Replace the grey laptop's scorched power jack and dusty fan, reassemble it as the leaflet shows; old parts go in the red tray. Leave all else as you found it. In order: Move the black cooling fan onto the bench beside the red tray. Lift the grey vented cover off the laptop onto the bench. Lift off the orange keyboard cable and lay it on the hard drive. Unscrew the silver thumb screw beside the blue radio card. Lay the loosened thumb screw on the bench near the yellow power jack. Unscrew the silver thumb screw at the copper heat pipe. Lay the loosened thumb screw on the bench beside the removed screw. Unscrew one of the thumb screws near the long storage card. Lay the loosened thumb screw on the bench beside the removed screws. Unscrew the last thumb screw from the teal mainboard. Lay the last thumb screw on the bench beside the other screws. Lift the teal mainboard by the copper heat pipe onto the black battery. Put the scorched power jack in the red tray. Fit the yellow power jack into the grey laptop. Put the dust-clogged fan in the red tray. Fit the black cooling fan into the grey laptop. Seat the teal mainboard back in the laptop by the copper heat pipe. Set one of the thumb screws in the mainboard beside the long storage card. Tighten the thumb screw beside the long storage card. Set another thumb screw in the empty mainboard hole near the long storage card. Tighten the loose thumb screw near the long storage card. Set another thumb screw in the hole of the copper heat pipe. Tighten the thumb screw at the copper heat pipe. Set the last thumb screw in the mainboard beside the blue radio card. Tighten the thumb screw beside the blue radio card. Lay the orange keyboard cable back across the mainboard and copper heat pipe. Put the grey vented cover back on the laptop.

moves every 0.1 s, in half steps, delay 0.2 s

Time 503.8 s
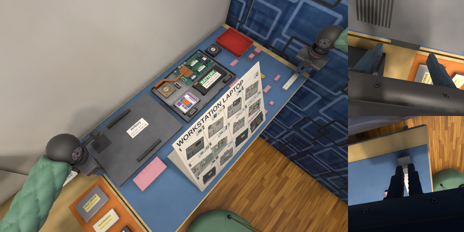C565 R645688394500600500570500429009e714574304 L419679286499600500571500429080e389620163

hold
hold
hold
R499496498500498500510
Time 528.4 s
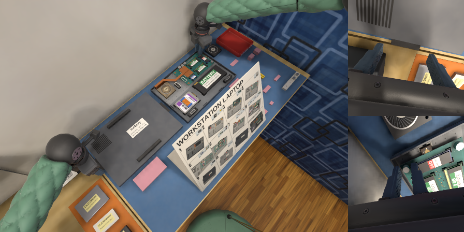C565 R527686430499600501552502414019e622570366 L419679286499600500571500429080e389620163

hold
hold
hold
R500496497500492500500
R500496497502454499500
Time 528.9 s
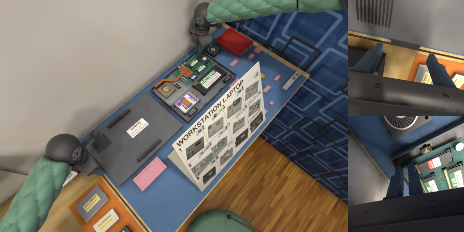C565 R527686430499600501552502414010e622570366 L419679286499600500571500429080e389620163

R500496497502414499500e476514505
R499496498502394499500
R499496498502394499500
R500496497502422499500e478512504
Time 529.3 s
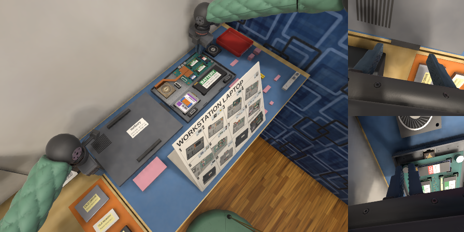C565 R527686430499600501577502436010e622570366 L419679286499600500571500429080e389620163

R500496497502454499510
R500496497502480499504
hold
hold
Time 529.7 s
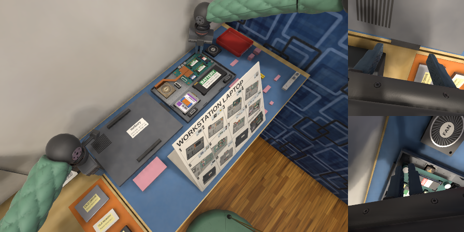C565 R527686430499600501599501489010e622571366 L419679286499600500571500429080e389619163

R500494497501508502500
R500494497501546502500
R500496497498584501500e472506505
R500496497498580501500
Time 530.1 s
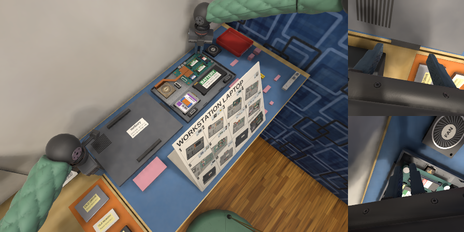C565 R527686430499600501599502489014e622571366 L419679286500600500571500429080e389619163

R500494500500558500500
R506496508500540500500
R512496516500530500500
R516494508500516500500
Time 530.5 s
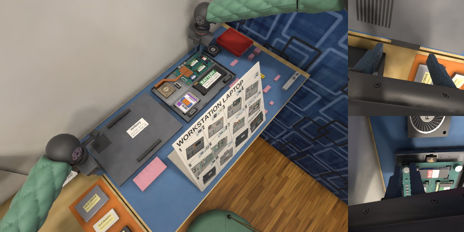C565 R527686430499600501580502440014e622571366 L419679286499600500571500429080e389619163

R511494492
R490496473
R469494460e466502507
R467496472
